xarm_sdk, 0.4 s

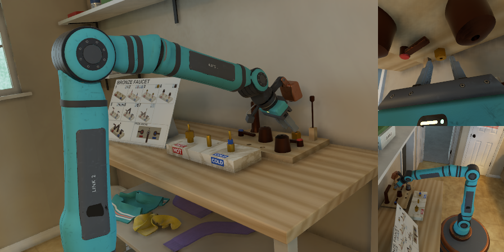R 801 -35 71, 61 -16 -78, 25 97 0, 42. Base. Camera -113 -763 382, 54 81 -23, 81 -58 -11
arm.set_servo_cartesian([801.0, -34.8, 70.7, 179.7, 39.0, 165.1])
arm.set_gripper_position(327)
base.move(0.0, 0.0, 0.0)

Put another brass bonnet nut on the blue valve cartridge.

arm.set_servo_cartesian([821.0, -39.6, 45.2, 179.7, 39.0, 165.1])
base.move(0.1, 0.0, 0.0)
